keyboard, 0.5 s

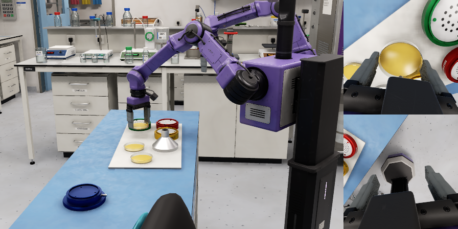R 191 337 1943, 0 100 0, 70 0 71, 94. L -149 535 1685, 0 100 0, 70 0 71, 84. Camera 606, 0 28 96, 100 1 0

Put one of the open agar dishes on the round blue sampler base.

L> r1 x6
